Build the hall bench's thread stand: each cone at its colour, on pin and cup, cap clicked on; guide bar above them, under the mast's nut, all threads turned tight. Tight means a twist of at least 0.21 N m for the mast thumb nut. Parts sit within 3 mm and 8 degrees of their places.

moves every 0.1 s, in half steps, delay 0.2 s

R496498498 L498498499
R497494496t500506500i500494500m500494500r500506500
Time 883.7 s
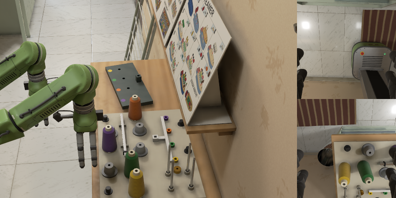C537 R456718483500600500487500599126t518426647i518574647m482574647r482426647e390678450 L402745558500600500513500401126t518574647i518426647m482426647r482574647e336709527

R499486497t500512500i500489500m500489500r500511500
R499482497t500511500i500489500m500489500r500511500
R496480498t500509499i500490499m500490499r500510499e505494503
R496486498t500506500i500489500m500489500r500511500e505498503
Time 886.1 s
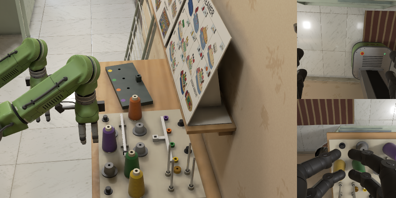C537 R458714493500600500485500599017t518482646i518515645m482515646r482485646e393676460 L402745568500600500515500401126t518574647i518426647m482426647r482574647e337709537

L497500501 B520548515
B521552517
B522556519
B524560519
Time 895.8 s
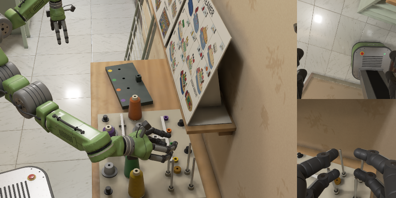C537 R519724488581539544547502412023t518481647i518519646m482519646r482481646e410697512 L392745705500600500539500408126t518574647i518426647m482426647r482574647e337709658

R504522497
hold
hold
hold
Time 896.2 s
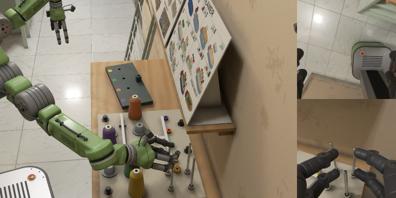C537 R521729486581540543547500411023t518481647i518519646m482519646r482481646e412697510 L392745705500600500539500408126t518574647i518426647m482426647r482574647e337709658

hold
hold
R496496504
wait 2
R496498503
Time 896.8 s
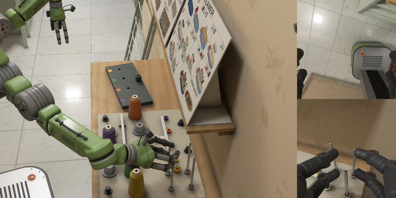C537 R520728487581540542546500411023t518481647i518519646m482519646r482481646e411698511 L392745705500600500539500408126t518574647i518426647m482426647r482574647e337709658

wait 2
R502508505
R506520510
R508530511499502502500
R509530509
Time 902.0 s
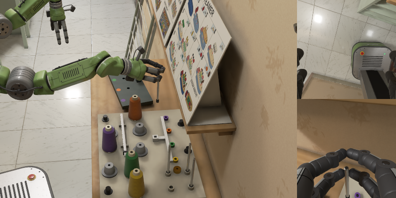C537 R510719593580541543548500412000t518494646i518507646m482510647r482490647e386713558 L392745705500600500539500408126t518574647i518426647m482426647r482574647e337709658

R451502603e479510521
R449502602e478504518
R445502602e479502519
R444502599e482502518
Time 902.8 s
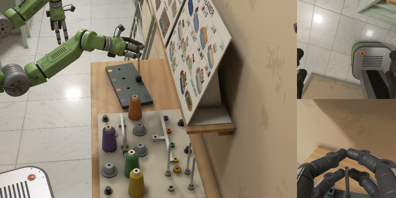C537 R489720636580540544548500412000t518494646i518507646m482510647r482490647e377716566 L392745705500600500539500408126t518574647i518426647m482426647r482574647e337709658

R437510594
R440514589
R445516582500500500500
R453522571
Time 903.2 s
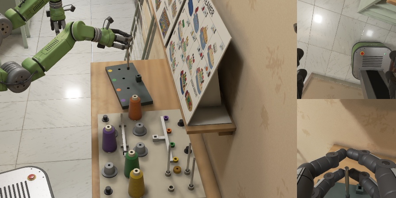C537 R476723656581540543547499412000t518494646i518507646m482510647r482490647e376716573 L392745706500600500539500408126t518574647i518426647m482426647r482574647e337709658

R461526556
R471528539
R481524524
R489520513
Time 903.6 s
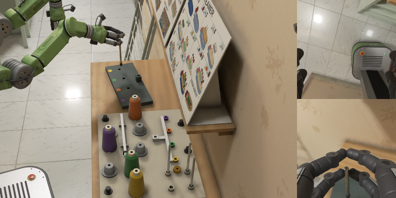C537 R468728669581540543547499412000t518494646i518507646m482510647r482490647e376718578 L392745706500600500539500408126t518574647i518426647m482426647r482574647e337709658

R495516502
R496508498
hold
hold
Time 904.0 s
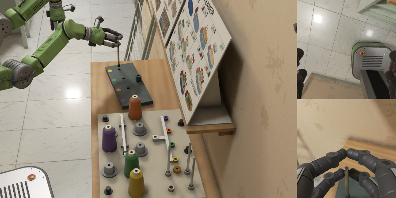C537 R467732671581541543547499412000t518494646i518507646m482510647r482490647e376719579 L392745706500600500539500408126t518574647i518426647m482426647r482574647e337709658

hold
hold
R500498496
hold
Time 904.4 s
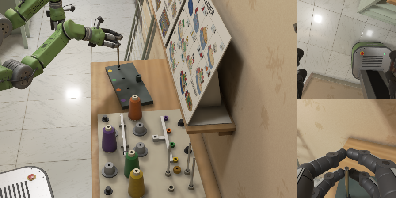C537 R467732671581541543547499412000t518494646i518507646m482510647r482490647e376719579 L392745706500600500539500408126t518574647i518426647m482426647r482574647e337709658

R500498496
hold
hold
R499500497
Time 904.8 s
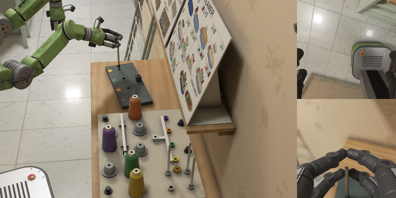C537 R467732670581541543547499412000t518494646i518507646m482510647r482490647e376719579 L392745706500600500539500408126t518574647i518426647m482426647r482574647e337709658

R500502496
R500504496
R500504496
hold
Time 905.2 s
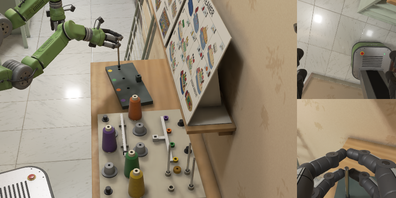C537 R467732670581540543547499412000t518494646i518507646m482510647r482490647e376719578 L392745706500600500539500408126t518574647i518426647m482426647r482574647e337709658

R499502497
R499502497
hold
hold
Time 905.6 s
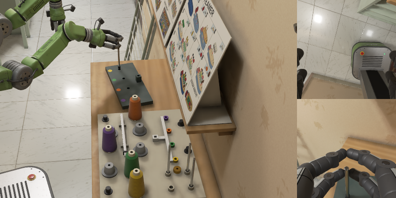C537 R467733670581541543547499412000t518494646i518507646m482510647r482490647e376719578 L392745706500600500539500408126t518574647i518426647m482426647r482574647e337709658

hold
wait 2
R498500499
R498504499
R499508497
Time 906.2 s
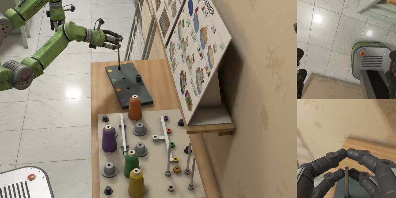C537 R467733670581541543547499412000t518494646i518507646m482510647r482490647e376719578 L392745706500600500539500408126t518574647i518426647m482426647r482574647e337709658

R499508497
R499504497
hold
hold
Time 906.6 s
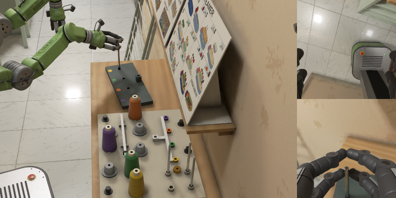C537 R467735670581541543547499412000t518494646i518507646m482510647r482490647e376720578 L392745706500600500539500408126t518574647i518426647m482426647r482574647e337709658

R499502497
R498508499
R498512499
R496510498
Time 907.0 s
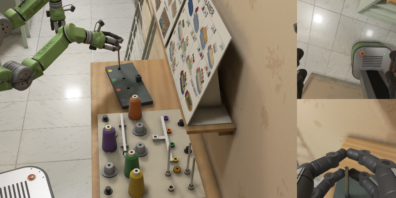C537 R467736670581541543547499412000t518494646i518507646m482510647r482490647e376720578 L392745706500600500539500408126t518574647i518426647m482426647r482574647e337709658

R497506496t500498500i500500499m500498498r500502498
Rt500491500i500507500m500504499r500496499
Rt500487501i500512501m500509500r500491500
Ri500511501m500509500r500491500
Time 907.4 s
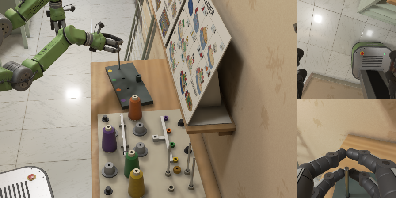C537 R467738670581541543547499412001t518491646i518508646m482511646r482489646e376721578 L392745706500600500539500408126t518574647i518426647m482426647r482574647e337709658

hold
Rm500503500
Rr500499500
hold
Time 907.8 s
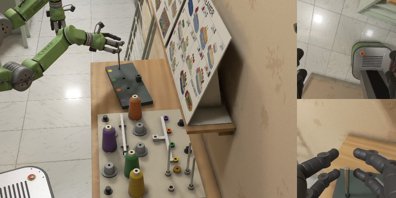C537 R467738670581541543547499412022t518481647i518519647m482519646r482481646e376721578 L392745706500600500539500408126t518574647i518426647m482426647r482574647e337709658

hold
hold
hold
hold
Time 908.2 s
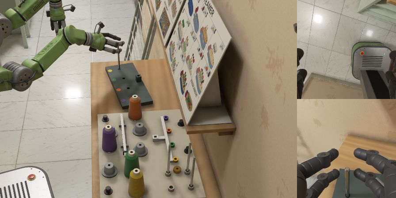C537 R467738670581541543547499412023t518481647i518519647m482519646r482480646e376721578 L392745706500600500539500408126t518574647i518426647m482426647r482574647e337709658

R515492505
R531486513
R544478511
R549474500499500502500
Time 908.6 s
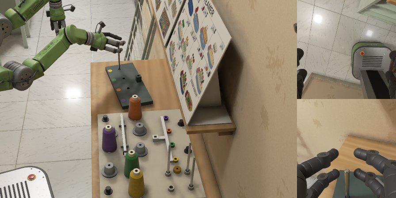C537 R471736671581540543547499412023t518481647i518519647m482519646r482480646e378720580 L392745706500600500539500408126t518574647i518426647m482426647r482574647e337709658

R548468475498500504500
R547466447498500504500
R542472420498500504500
R541476404500500504500
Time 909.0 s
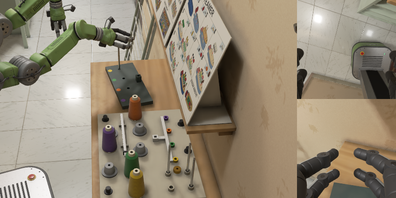C537 R481731668580542542547499412023t518481647i518519647m482519646r482480646e382716581 L392745706500600500539500408126t518574647i518426647m482426647r482574647e337709658

R539484394498500504500
R538488392498498504500
R538490394498498504500
R538488396498500504500
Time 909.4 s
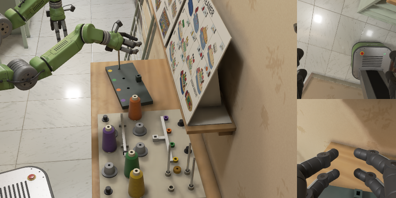C537 R489727647578545543548500412023t518481647i518519647m482519646r482480646e382716572 L392745705500600500539500408126t518574647i518426647m482426647r482574647e337709658

R538490396498500504500
R537490395498500504500
R536490393498500504500
R536488393498498504500
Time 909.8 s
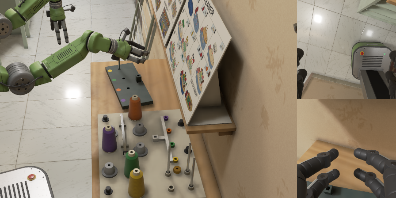C537 R497726626577548543549500413023t518481647i518519647m482519646r482480646e382715565 L392745706500600500539500408126t518574647i518426647m482426647r482574647e337709658

R534490392
R531490393497500501500
R529492394
R525492392499500502500
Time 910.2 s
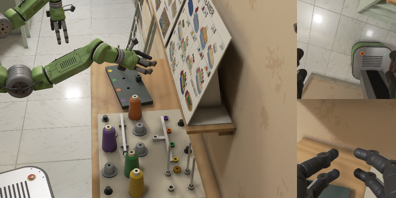C537 R505724603575549543550500413023t518481647i518519647m482519646r482480646e385714560 L392745705500600500539500408126t518574647i518426647m482426647r482574647e337709658

R521496390
R518496388501502498500
R515498389
R513496390501502498500
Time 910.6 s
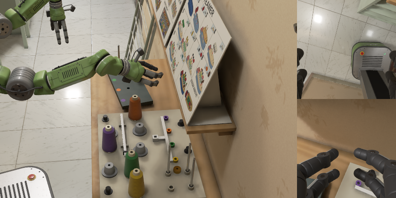C537 R510723581575550543550500413023t518481647i518519647m482519646r482480646e388713555 L392745705500600500539500408126t518574647i518426647m482426647r482574647e337709658

R511498389502502496500
R508500390502502496500
R506498389502502496500
R506496389502502496500
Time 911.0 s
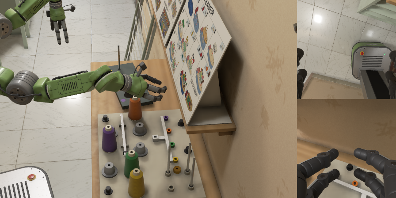C537 R512723558577548543549501413023t518481647i518519647m482519646r482480646e392712548 L392745705500600500539500408126t518574647i518426647m482426647r482574647e337709658

R504498388503502495500
R506496389503504495500
R506494389
R506494389502504496500
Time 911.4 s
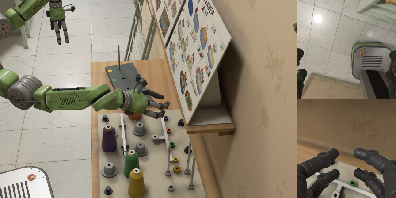C537 R514722535578544543548501412023t518481647i518519647m482519646r482480646e396711539 L392745705500600500539500408126t518574647i518426647m482426647r482574647e337709658

R505498391
R506504398500502496500
R508512421500502496500
R507522445
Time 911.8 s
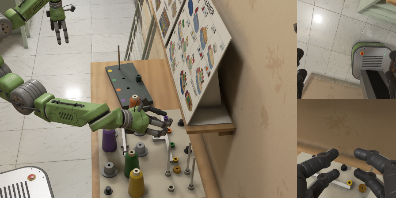C537 R516722512580542543547501412023t518481647i518519647m482519646r482480646e402707528 L392745705500600500539500408126t518574647i518426647m482426647r482574647e337709658

R505530471
R504530488
R503520499500502500500
hold
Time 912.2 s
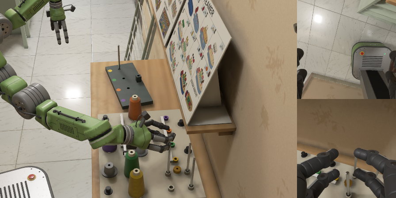C537 R518728504581541543547501412023t518481647i518519647m482519646r482480646e405707523 L392745705500600500539500408126t518574647i518426647m482426647r482574647e337709658

R497498501
hold
hold
hold
R496498504
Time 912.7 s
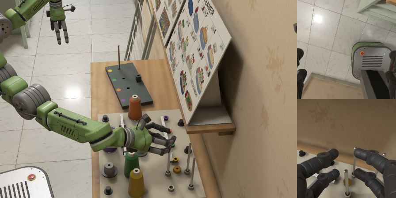C537 R518729504581541542546501411023t518481647i518519647m482519646r482480646e405707523 L392745705500600500539500408126t518574647i518426647m482426647r482574647e337709658

hold
hold
hold
R497496501
hold
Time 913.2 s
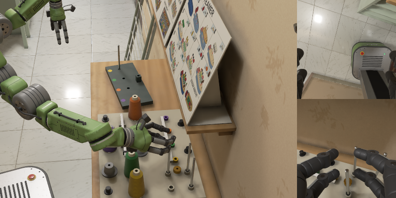C537 R518729504581541542546501411023t518481647i518519647m482519646r482480646e405707523 L392745705500600500539500408126t518574647i518426647m482426647r482574647e337709658

R500502504
R507512508499500497500
R511522510
R512530508
R508530506
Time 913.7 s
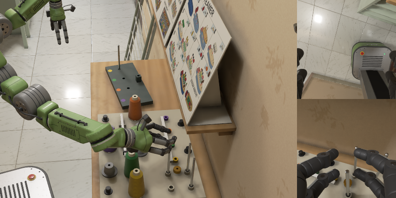C537 R520732505581540542546500411023t518481647i518519647m482519646r482480646e406708524 L392745705500600500539500408126t518574647i518426647m482426647r482574647e337709658

R504524504
R503514504
hold
hold
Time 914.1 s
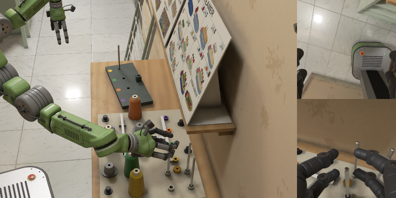C537 R521737506581540542546500411023t518481647i518519647m482519646r482480646e407709524 L392745705500600500539500408126t518574647i518426647m482426647r482574647e337709658

hold
Rt500506500i500495500m500495500r500504500
hold
Rt500506500i500495500m500495500r500504500
Rt500506500i500495500m500495500r500504500
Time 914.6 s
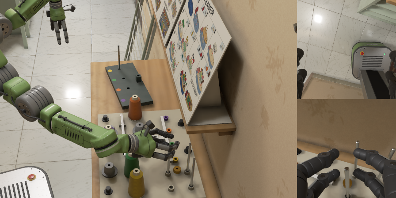C537 R522738506581540542546500411015t518485647i518516647m482516647r482483646e407709524 L392745705500600500539500408126t518574647i518426647m482426647r482574647e337709658

Rt500506500i500495500m500495500r500504500
Rt500506500i500495500m500495500r500504500
Rt500506500i500495500m500495500r500505500
Ri500495500m500495500r500505500
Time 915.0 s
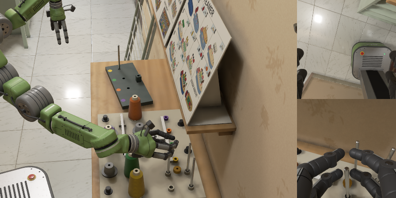C537 R522738506581540542546500411003t518492647i518511647m482511647r482487646e407709524 L392745705500600500539500408126t518574647i518426647m482426647r482574647e337709658

Ri500495500m500499500r500499500
Rt500508495i500488494m500487494r500512494
Rt500513493i500482490m500481490r500518491
Rt500505497i500493496m500492496r500508497
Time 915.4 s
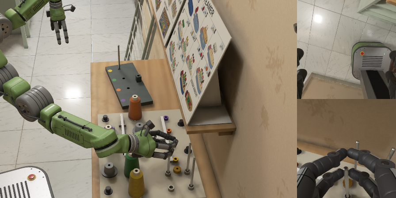C537 R522738506581540542546500411000t518495647i518507647m482509647r482489646e407709524 L392745705500600500539500408126t518574647i518426647m482426647r482574647e337709658

Rt500502499i500497498m500496498r500504499
R496496503
R496482503i500497498
R497464501
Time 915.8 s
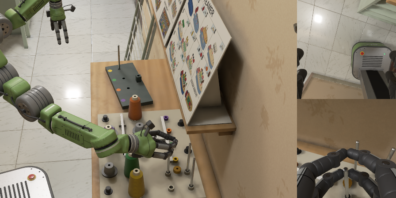C537 R521738506581540542546500411000t518495646i518508646m482509646r482489646e407709524 L392745705500600500539500408126t518574647i518426647m482426647r482574647e337709658

R497448505
R496442513
R493450537
R491462563
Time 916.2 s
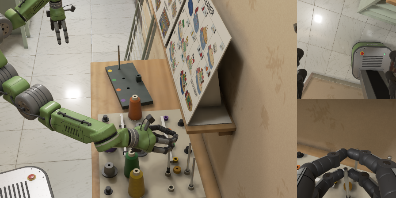C537 R521729508581540542546500411000t518495646i518508646m482509646r482489646e406707525 L392745705500600500539500408126t518574647i518426647m482426647r482574647e337709658

R488474586500498500500
R487480601r500505498
R486486609
R486490614
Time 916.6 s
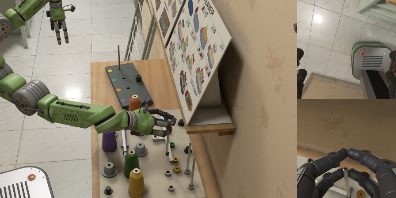C537 R520723523581541542546500411000t518495646i518508646m482509646r482489646e402709533 L392745705500600500539500408126t518574647i518426647m482426647r482574647e337709658

R486492614501496498500
R488492613
R489492611t500502498
R489492611500498500500
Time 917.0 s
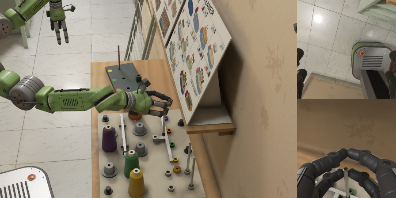C537 R517722547581540543547500412000t518495646i518508646m482509646r482489646e395713544 L392745705500600500539500408126t518574647i518426647m482426647r482574647e337709658

R488494613t500502499
R486494614500498500500
R482496612
R480494611
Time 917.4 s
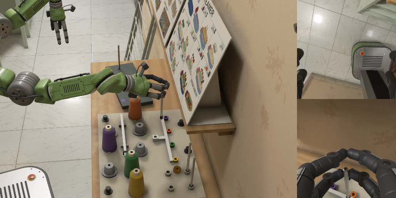C537 R515721570580541543548500412000t518495646i518508646m482509646r482489646e390714552 L392745705500600500539500408126t518574647i518426647m482426647r482574647e337709658

R475496608500498500500
R469496607
R462498606
R457500604
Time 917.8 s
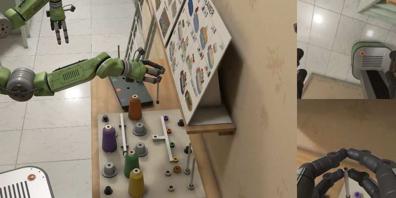C537 R511720593580541544548499412000t518495646i518508646m482509646r482489646e386714558 L392745705500600500539500408126t518574647i518426647m482426647r482574647e337709658

R450502600e474512521 Le502498501
R446502598e473512518
R441502596e474508516
R437506594e475504514
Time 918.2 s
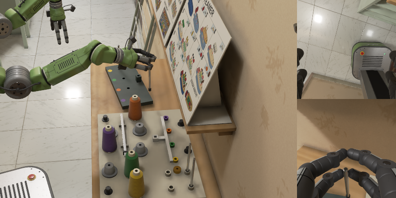C537 R501720615580540544548499412000t518495646i518508646m482509646r482489646e381716562 L392745705500600500539500408126t518574647i518426647m482426647r482574647e337709658

R434506592501500498500e476504513
R431508589e479504514
R433512580502502501500i500497499e482506513
R438516574e488508514
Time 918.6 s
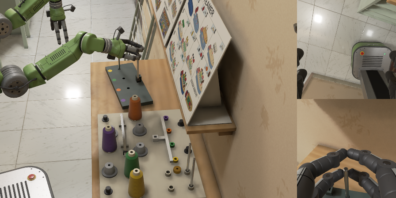C537 R488722634581540544548499412000t518495646i518508646m482509646r482489646e375717565 L392745706500600500539500408126t518574647i518426647m482426647r482574647e337709658

R448522563500500500500
R456526552
R469526536
R478526522
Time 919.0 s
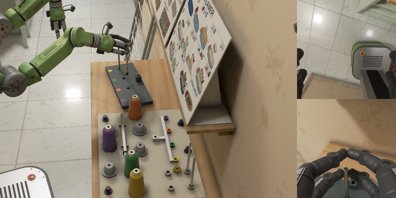C537 R477726648581540543547499412000t518495646i518508646m482509646r482489646e373718567 L392745706500600500539500408126t518574647i518426647m482426647r482574647e337709658

R487520512
R494514504
R498506499
hold
